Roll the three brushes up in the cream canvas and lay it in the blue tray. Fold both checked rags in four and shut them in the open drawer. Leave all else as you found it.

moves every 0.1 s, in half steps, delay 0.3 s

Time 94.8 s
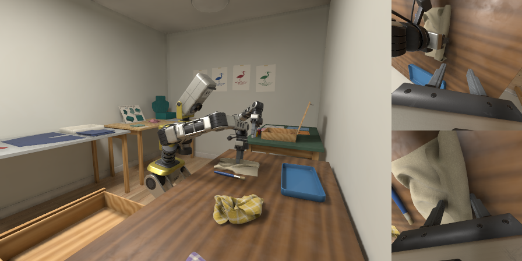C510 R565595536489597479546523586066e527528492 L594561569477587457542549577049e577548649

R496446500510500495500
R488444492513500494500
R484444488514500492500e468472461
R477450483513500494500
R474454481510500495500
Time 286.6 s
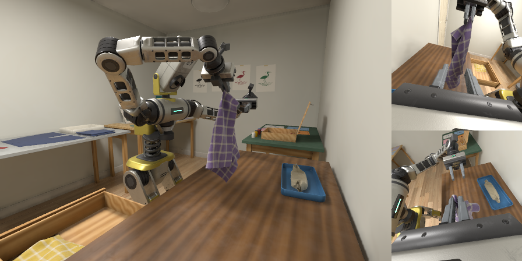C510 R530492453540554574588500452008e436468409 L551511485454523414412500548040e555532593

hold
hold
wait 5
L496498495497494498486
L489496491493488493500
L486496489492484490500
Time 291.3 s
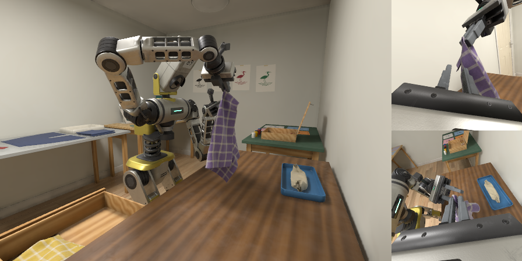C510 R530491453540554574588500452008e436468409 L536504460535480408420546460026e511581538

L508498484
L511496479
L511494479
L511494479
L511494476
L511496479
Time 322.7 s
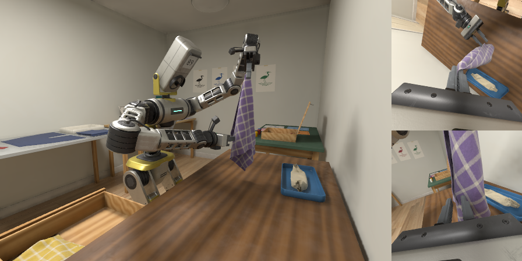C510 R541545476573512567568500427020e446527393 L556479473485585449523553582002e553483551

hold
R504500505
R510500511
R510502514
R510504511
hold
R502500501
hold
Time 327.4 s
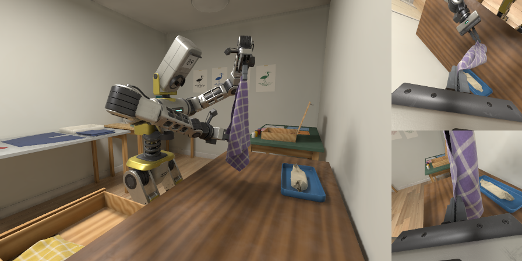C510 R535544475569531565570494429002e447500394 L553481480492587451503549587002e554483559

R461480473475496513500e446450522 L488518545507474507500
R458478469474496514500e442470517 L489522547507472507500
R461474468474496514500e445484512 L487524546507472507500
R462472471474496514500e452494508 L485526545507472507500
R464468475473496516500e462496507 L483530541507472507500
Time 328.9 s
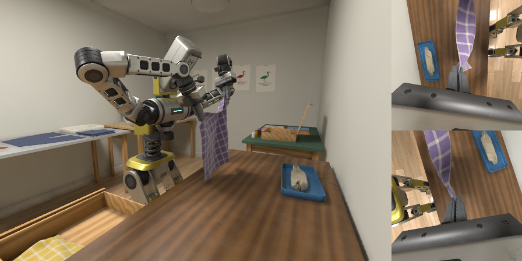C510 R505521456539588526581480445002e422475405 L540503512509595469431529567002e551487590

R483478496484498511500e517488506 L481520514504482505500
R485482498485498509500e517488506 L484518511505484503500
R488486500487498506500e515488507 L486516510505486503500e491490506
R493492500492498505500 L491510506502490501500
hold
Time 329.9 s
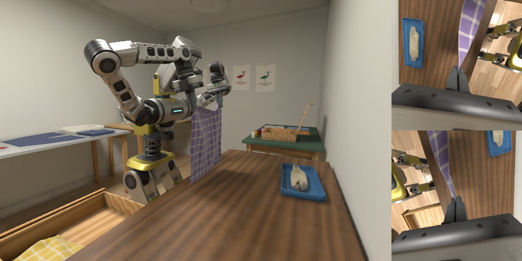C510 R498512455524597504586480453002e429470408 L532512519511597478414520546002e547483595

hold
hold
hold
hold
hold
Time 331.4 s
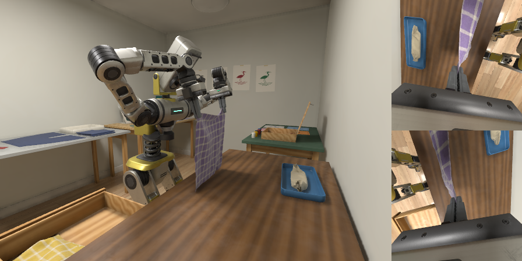C510 R502520451527596500585476454002e434475404 L538520517515596478415524547002e549487596

R540532478496500495500 L541532481497500493500
R543532477496500495500 L543532477497500493500
R546532477495500492500 L546532477497500493500
R545532474495502492500e522504500 L548532476497500493500
R548532473496502495500e523502501 L548532476497498493500
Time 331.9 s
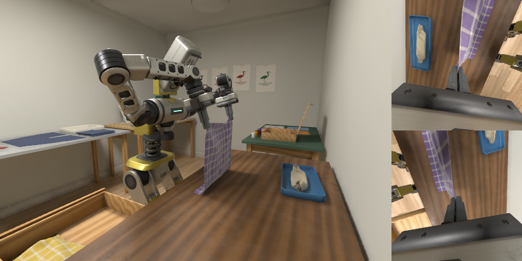C510 R512530446531595496584470455002e439478402 L547529512520595476416529546002e552491594

R549532475494500494500 L548532476497498493500
R548532473495500492500 L548532476497500493500
R547532475497500493500 L547532475497500493500e509510486
R547532475497500493500 L547532475497500493500
R545532474496500495500 L547532475497500493500
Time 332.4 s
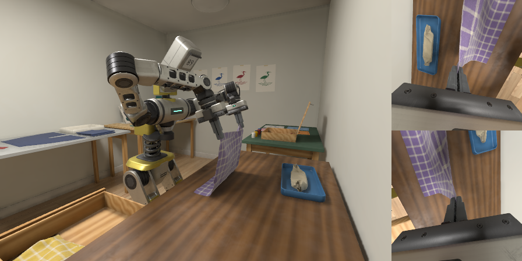C510 R525539438536593492582464456002e446480402 L561539505526593474418535544002e555496590

R544532476496500495500 L546532477496500495500
R543530477499500494500 L544530478496500495500
R543528477499500494500 L542530479
R541528476498500496500e527508506 L540528478498500496500
R540528478498500496500 L540526478497500493500
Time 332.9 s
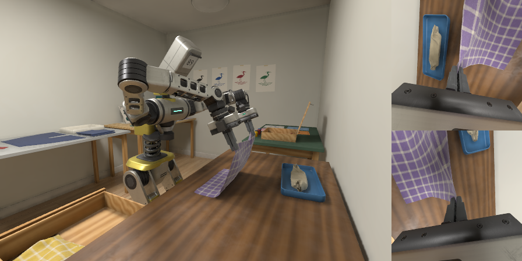C510 R538548431541591489580459457002e454484401 L574548498531591472420540544002e558500586

R538524481498500496500 L538524481
R535524482498500496500 L535524482498500496500e506508480
R532522483498500496500 L533522481498500496500e505504482
R530520483498500496500 L531520484498500496500
R527518484498500496500 L527518487
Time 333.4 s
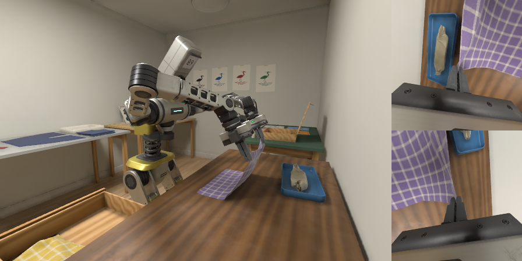C510 R549556425544589488579455458002e462488402 L585556492534589470421544543002e560505580

R525514487 L525514487499498497500
R514508492499500497500 L514508492
L504504498498500499500
hold
R500500500
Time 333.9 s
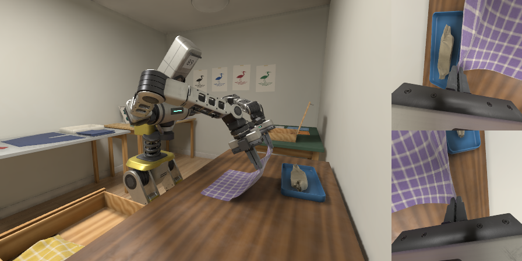C510 R557561421546588486578452459002e467491403 L593561487537588469422547542002e561507575

hold
hold
hold
hold
hold
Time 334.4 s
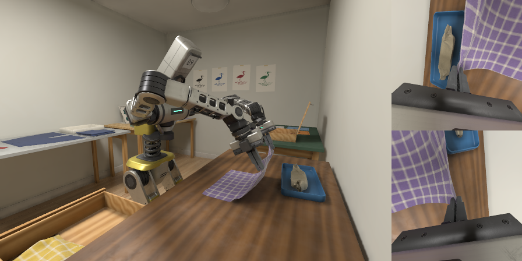C510 R558562420547587486577452459002e468492403 L594562487537588469423548542002e561507575

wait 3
R490506501500502500500 L494504498500502500500
R477510502 L488510497
R470514502499504502500 L483514496501504498500
R469516504499506502500 L482516495
R468516506 L479518499500504500500
R465518506500506500500 L476518501500504500500
R463518510499506502500e484516488 L475520506501504498500
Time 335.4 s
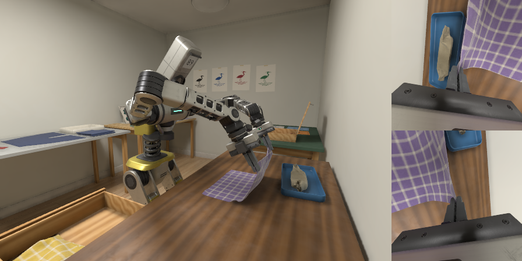C510 R553564421546587485576452457002e465492402 L591563487537587468424548544002e561508575

R464518512499506502500e484518488 L474520507501504498500
R463520517 L472518511501504498500
R462520519498502499500 L470518517499502497500
R460518522497502501500 L466518521499500494500e496502521
R461518525497502501500 L461518525499498494500
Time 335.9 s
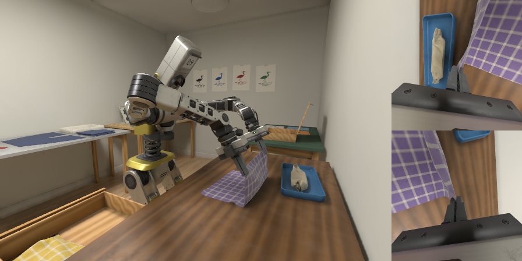C510 R544569423545588482574452453002e461495399 L585569487536587467426548547002e561510577

R462518526 L460518526497498493500
R462520526498500499500 L460520526
R462522523e499508497 L461522525499500494500e494534525
R464524522498500499500e496530491 L462524523497500493500e492548523
R464526522497502498500 L464528522497500493500e491552522
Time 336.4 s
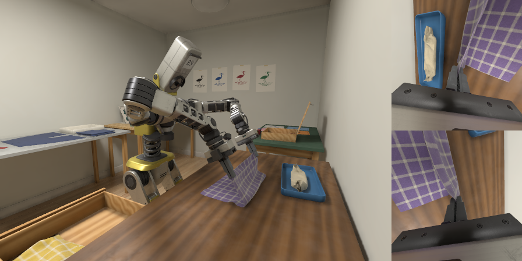C510 R533574430545587480574451453002e458497398 L575574493541585466428553546002e560512582

R466528521496502495500 L466528521497500493500e486562522
R468528520496500495500 L468528520495500492500e481568526
R468528520498500496500 L470528521495498492500e476570523
R471528520498500496500 L471528520497498493500e477560518
R472528518497500498500 L472526518497500493500e475550520
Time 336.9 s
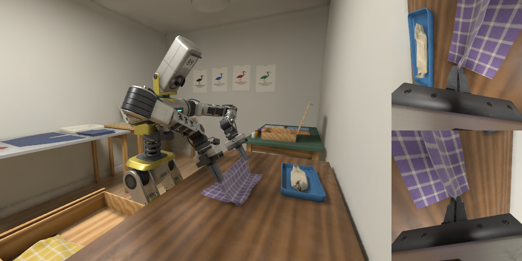C510 R523581436547585477572448454002e458503396 L564580500545582464431557545002e558525589

R473526516496500495500 L473526516495500492500e474546519
R474526514496500495500e506542499 L476526516495500492500e474542519
R477524514496500495500e499550497 L479524515497500493500e475536517
R480522513496500495500e502542501 L480522513498500496500e476532516
R481520512498500496500 L482522510498500496500e477528514
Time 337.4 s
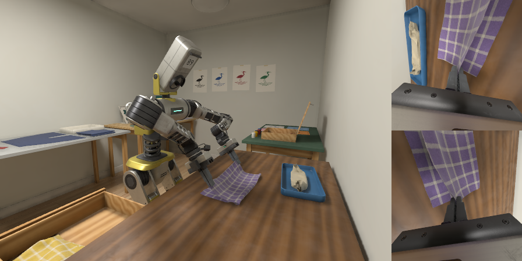C510 R515588441550583475570444455002e462511396 L556588505551577461435564542002e551541595

R485518509498500496500 L485518509498500496500e480522513
R491512506 L490510505
L497504501498500499500
hold
hold
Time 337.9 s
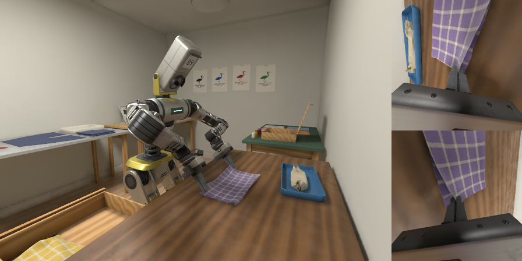C510 R510594445554580472567440457002e463521397 L551594509554573459438568540002e544549599

hold
R501498498500500500512 L500500500500500500512
hold
R500500500
hold
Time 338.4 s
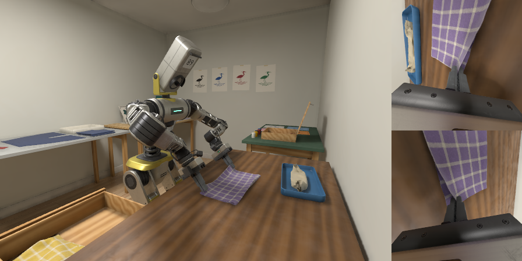C510 R509595445554580472567440457004e463521397 L551595509555573459438568539006e544550600

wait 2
R491498499503500507500 L492498505502500504500
R484496499508502514500 L485494509506500509500e496504502
R482496498509502520500 L482490510508500510500e496508500
R484494499509502520500 L482492510507500511500e497504501
R484494499509502523500 L484490511507500511500e498502499
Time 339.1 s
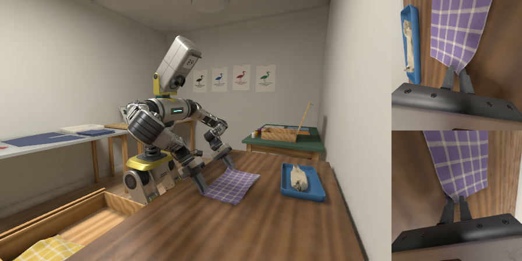C510 R508594445551582473569443456014e462521396 L550594510553575460437566540014e544550600

R486492500510502525500 L486490510509500513500e501500498
R489490502511500524500 L489488507508500514500e503500495
R493486503509494523500 L494484506503502514500e502492501
R501482506505484518500 L500482504498504515500e500480519
R510476511503476514500 L506478506491504518500
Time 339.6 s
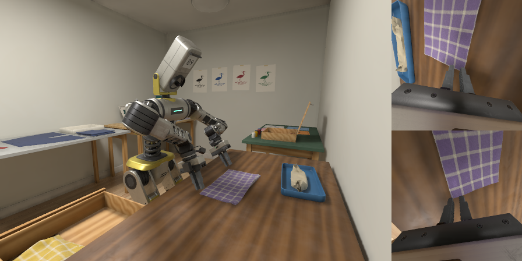C510 R504592445532593481579463450014e459514395 L545591512544583466430556545014e543551600

R517474513501470513500 L512474510490504520500
R523470517500468514500 L517472513488506519500
R530468519501468513500 L523470517487506520500
R535468523503468514500 L525468521487506520500
R536468525503468514500 L525468521487506520500
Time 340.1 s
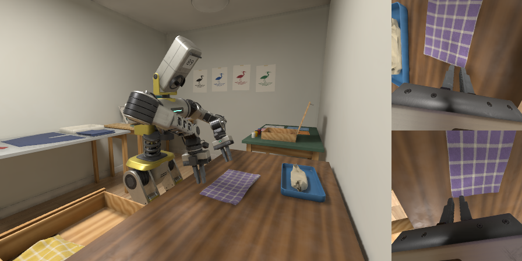C510 R506586448519598490592478467014e459506396 L546585514528587460423546545014e543544606

R536472525501466513500 L525470521487506520500
R534478524501466513500 L524470518487504520500
R534484521501466513500 L523472517489504521500
R532490520502464508500 L520474517488506523500
R530494519500464504500e531494522 L516478515486504522500
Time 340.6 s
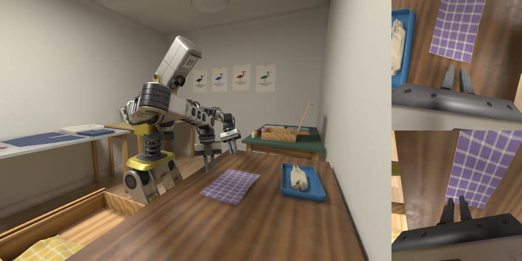C510 R516578454509600496600491497014e469500401 L553577520509585449418536545014e537530619

R530496519499464502500 L515478514487504520500
R530496519500466500500 L515478514487504520500
R530496517502466501500 L515478514487504520500
R530496517501466503500 L515480514487504520500
R529496518499468502500 L515482514487504520500
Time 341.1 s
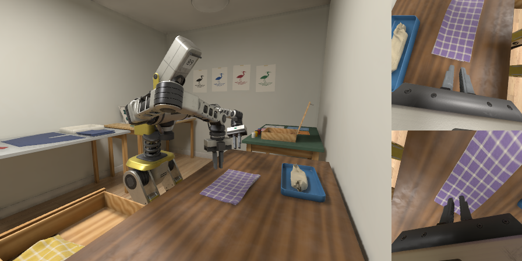C510 R525575460504600498595497530014e478499407 L559569524490578439414524544014e533524623

R527496517499468502500 L513482513488504519500
R525498516502468501500 L511482512487504517500
R524498515502470501500 L511484512489504517500
R524498515499472502500 L511486512490502515500
R524498515499474502500 L511486509490502515500
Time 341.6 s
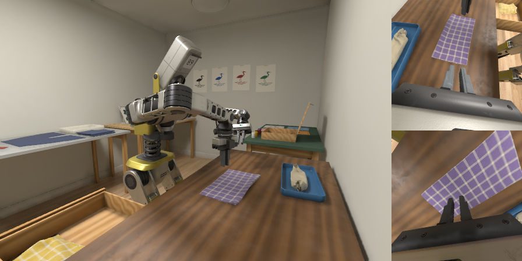C510 R533574464502600499581499559014e485500412 L563564528474567430412513545014e533524623

R520500513500476500500 L509488508490502515500
R519500512500478500500 L509490508491502514500
R517500511500480500500 L508492510492502512500
R515500510500482500500 L506492509494502510500
R510500506500490500500 L504496505496502507500
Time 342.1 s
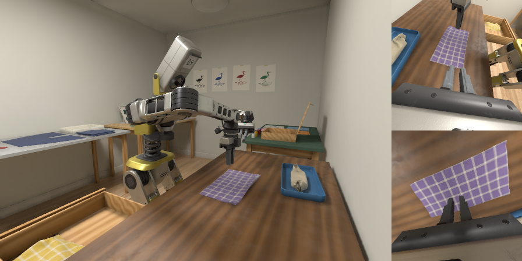C510 R539574468501600500563500578014e490502417 L566560531463555425412504547014e534525622

hold
R500500500500500500500
hold
hold
hold
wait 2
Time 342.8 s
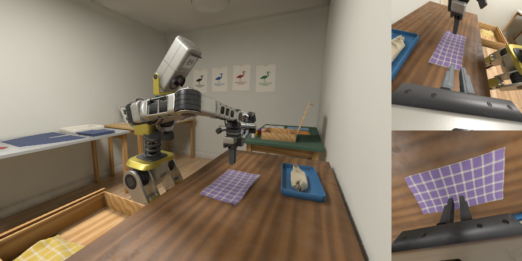C510 R541574470500600500555500584014e493503419 L567559532459550424412500548014e535527621

hold
R499520497500498500540
R500542496502498501540e503516499
R502556497502498501540
R501560498500498500513
R499564497500498500500
R502562497
R501554498
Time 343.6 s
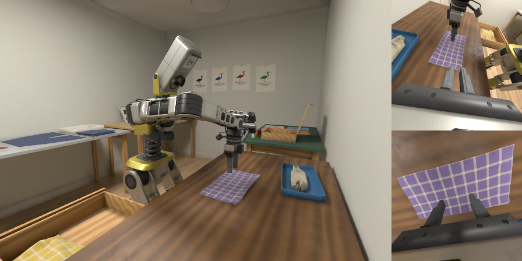C510 R542584469500600500553500585062e493506419 L567559532459550424412500548014e535527621

R500544500
R500526500
R500508500
hold
hold
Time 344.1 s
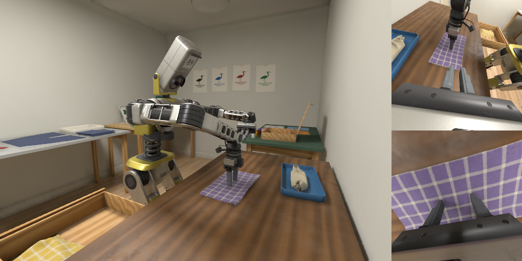C510 R542598469500600501553500585062e495515421 L567559532459550424412500548014e535527621

hold
R500504500
hold
R500506500
hold
hold
L501500498
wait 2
R500506500500500500493
hold
R500506500500500500493
hold
R498504499502500501493
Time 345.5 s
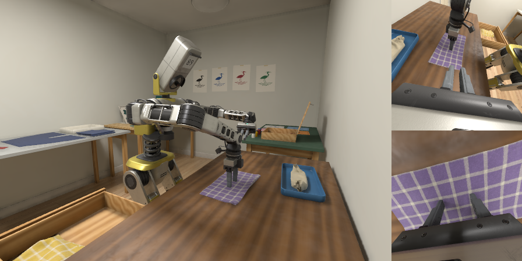C510 R542598469500600500553500585056e495516421 L567559532459550424412500548014e535527621

hold
R500506500500500500493
hold
R500504500500500500493
hold
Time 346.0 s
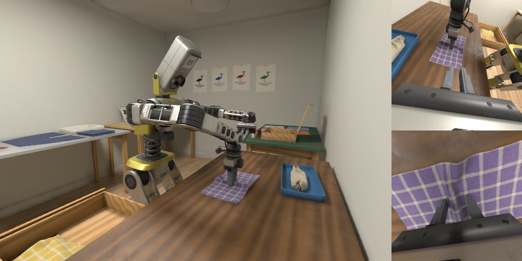C510 R542598469500600501553500585043e495516421 L567559532459550424412500548014e535527621

R498506499502500501493
hold
R500504500500500500493
hold
R500506500500500500493
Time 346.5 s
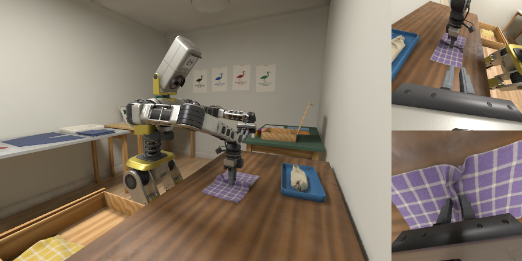C510 R542598469500600500553500585023e495516421 L567559532459550424412500548014e535527621

hold
R500506500500500500496
hold
hold
hold
R500504500502500501496
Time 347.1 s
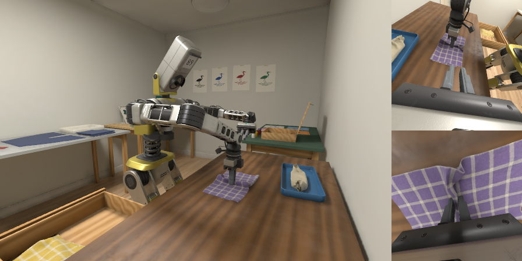C510 R542598469500600500553500585011e495516421 L567559532459550424412500548014e535527621

R500504500502500501504
R500506500
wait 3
R500494500
R500480500
R500466500
R499460502497500501500
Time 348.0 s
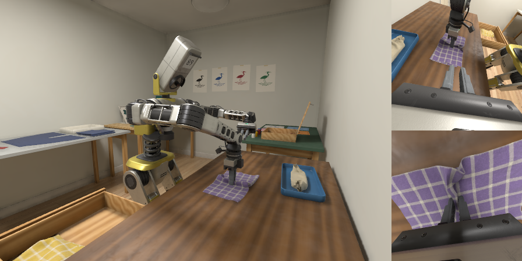C510 R542598469500600501553500585011e495516421 L567559532459550424412500548014e535527621

R500458500
R500458500
R500464500
R499472502
R500482500
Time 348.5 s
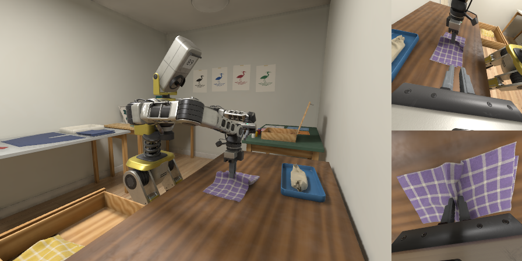C510 R542588469500600500553500585011e494511420 L567559532459550424412500548014e535527621

R500494500
hold
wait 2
R500514500
R500526500
R500534500
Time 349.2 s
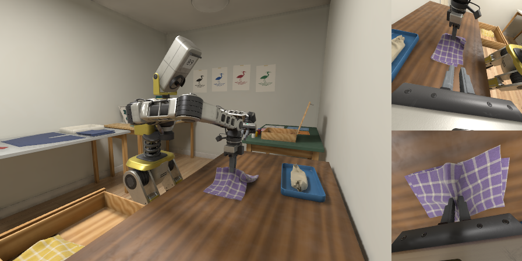C510 R542583469500600500553500585011e494508420 L567559532459550424412500548014e535527621

R502538501
R500540500
R501538498501500498500
R501534498
R500528500
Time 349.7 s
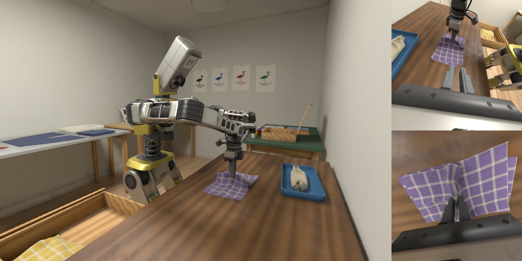C510 R542590469499600500553501585011e495512420 L567559532459550424412500548014e535527621

R499518502500500500504
R500506500500502500504
hold
hold
hold
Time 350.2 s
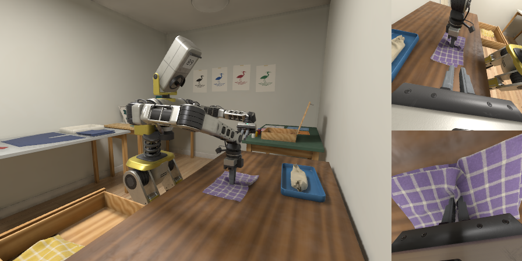C510 R542598469500600500553499585008e495516421 L567559532459550424412500548014e535527621

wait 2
R499506497
hold
R498506496499500502504
hold
R497506498499500502504
hold
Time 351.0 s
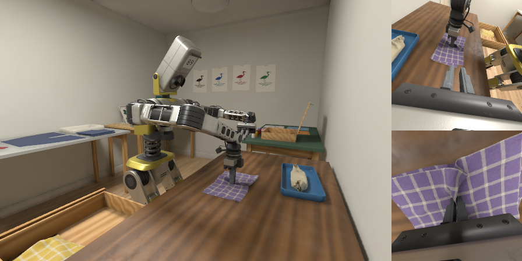C510 R542598469501600501553499585005e495516421 L567559532459550424412500548014e535527621

hold
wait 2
R498506499500500500540
R498506499500500500540
R498506496499500502540 L500500500
R498506496499500502540
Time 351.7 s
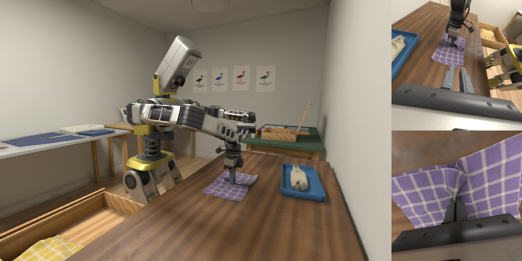C510 R542598469501600500553499585007e495516421 L567559532459550424412500548014e535527621

R498506496499500502532
hold
hold
hold
hold
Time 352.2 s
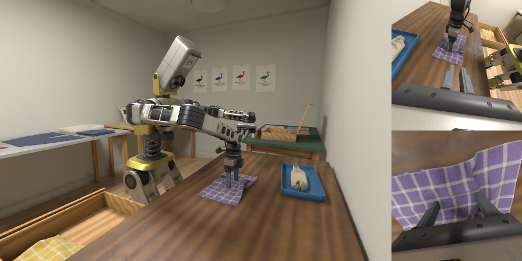C510 R542598469500600500553500585084e495516421 L567559532459550424412500548014e535527621

R498504499
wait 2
R497496498
R495488497
R494486494
R492490490
R492500490
R492508490502500501500
R494514494
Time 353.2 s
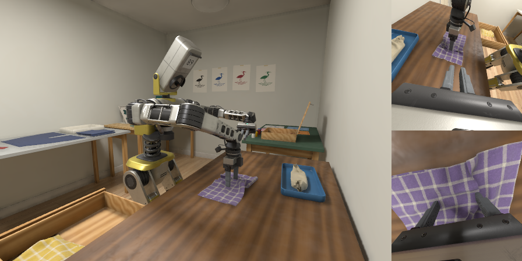C510 R541596468500600500553500585085e494515420 L567559532459550424412500548014e535527621

R497518498
R500512500
hold
hold
hold
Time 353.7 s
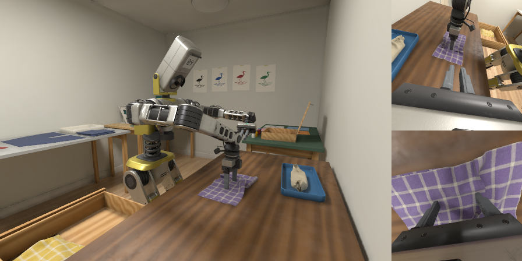C510 R539598466500600501553500585085e493516418 L567559532459550424412500548014e535527621

R500506500
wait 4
R500508500
hold
hold
R500508500500500500493
R500506500
R500506500499500502493
hold
R498508499500500500493
hold
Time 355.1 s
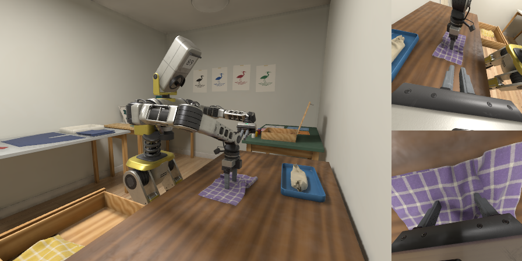C510 R540598466500600500553500585078e493516418 L567559532459550424412500548014e535527621

R498508499499500502493
hold
R498508499500500500493
hold
R498508499499500502493
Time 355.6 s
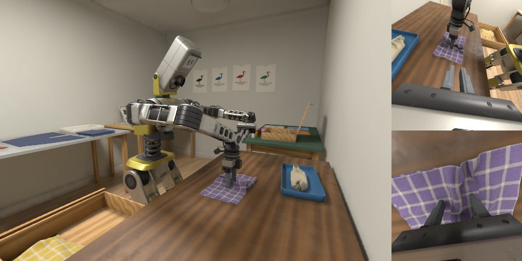C510 R540598466500600500553500585059e493516418 L567559532459550424412500548014e535527621

hold
R498506499501500503493
hold
R498508499500500500493
hold
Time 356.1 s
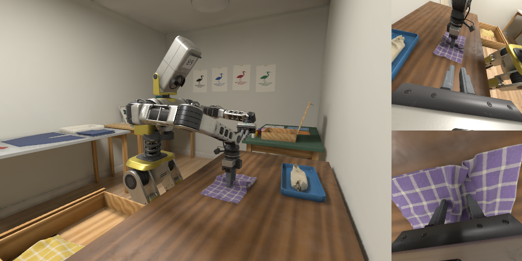C510 R540598466500600500553500585046e493516418 L567559532459550424412500548014e535527621

R498508499499500502493
hold
R498510499499500502493
R498508499
R497508498500500500493
